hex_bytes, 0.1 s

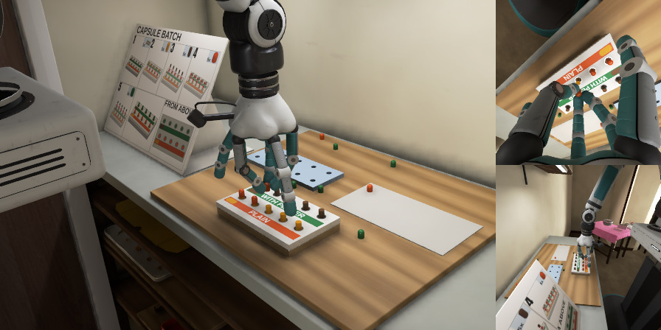R 1 360 716, 0 100 0, 79 0 61, 7, tips 0 -11 147, 89 -29 145, 7 10 147, -7 10 147, -90 -29 145. Base. Camera 451, -3 41 91, 100 8 0

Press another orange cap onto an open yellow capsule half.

800800800800800800FFF800800800800800800800800800800800800800800800800800800
